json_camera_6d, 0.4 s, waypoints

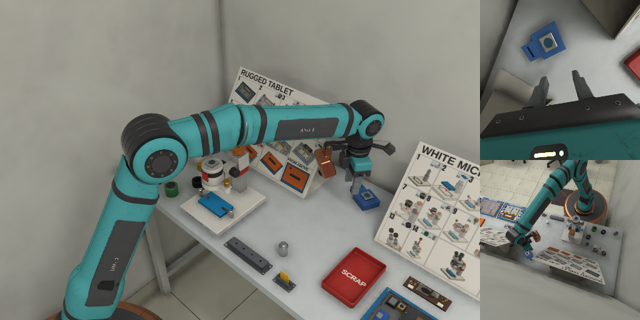R 327 70 1246, 3 78 62, 12 61 -78, 46. Base. Camera 934, -3 -78 -62
{"arm": {"position": [0.327, 0.070, 1.246], "rotation": [0.993, -0.100, 0.070, 0.117, 0.615, -0.780], "gripper": 0.046}, "base": [0.000, 0.000, 0.000]}

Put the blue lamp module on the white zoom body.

{"arm": {"position": [0.380, 0.082, 1.276], "rotation": [0.992, -0.104, 0.078, 0.125, 0.613, -0.780], "gripper": 0.046}, "base": [0.000, 0.000, 0.000]}
